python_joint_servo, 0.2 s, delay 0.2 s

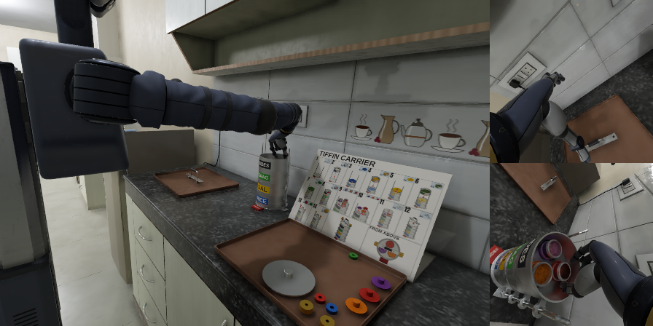R joints 83 10 -78 41 101 -57 -69, 739 -31 213, 34 -3 -94, 10 100 0, 29, tips 15 16 124, 15 77 126, 7 44 64, -10 42 56, -22 42 51. L joints 74 70 -61 107 63 -66 36, 590 356 317, 17 0 -98, -98 3 -17, 96, tips 15 37 106, 21 -130 107, 4 -131 108, -13 -131 105, -30 -124 84. Torso joints 795. Base. Camera -26 -742 426, 61 76 -23, 78 -62 4
right.servo_j([1.443, 0.182, -1.358, 0.713, 1.756, -0.987, -1.196])
right.gripper.move(0.029)
right.move_thumb(0.015, 0.016, 0.124)
right.move_index(0.015, 0.077, 0.126)
right.move_middle(0.007, 0.044, 0.064)
right.move_ring(-0.010, 0.042, 0.056)
right.move_little(-0.022, 0.042, 0.051)
left.servo_j([1.300, 1.223, -1.064, 1.859, 1.095, -1.149, 0.623])
left.gripper.move(0.096)
left.move_thumb(0.015, 0.037, 0.106)
left.move_index(0.021, -0.130, 0.107)
left.move_middle(0.004, -0.131, 0.108)
left.move_ring(-0.013, -0.131, 0.105)
left.move_little(-0.030, -0.124, 0.084)
torso.move(0.795)
base.move(0.000, 0.000, 0.000)

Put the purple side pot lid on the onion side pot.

right.servo_j([1.559, 0.266, -1.371, 0.806, 1.758, -1.050, -1.010])
right.gripper.move(0.031)
right.move_thumb(0.015, 0.015, 0.124)
right.move_index(0.015, 0.078, 0.126)
right.move_middle(0.007, 0.043, 0.073)
right.move_ring(-0.010, 0.040, 0.062)
right.move_little(-0.021, 0.038, 0.058)
left.servo_j([1.295, 1.220, -1.060, 1.860, 1.090, -1.151, 0.625])
left.move_ring(-0.013, -0.131, 0.104)
left.move_little(-0.030, -0.125, 0.084)
torso.move(0.796)
